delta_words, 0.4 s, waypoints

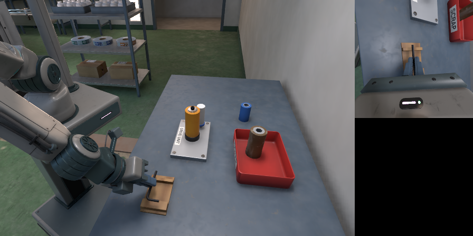R -89 475 357, 53 79 31, 85 -50 -16, 5. Camera 523, -2 59 81, 100 3 0

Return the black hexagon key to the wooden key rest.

R right 1 down 13 away 1 tipaway 1 ccw 1 close 5
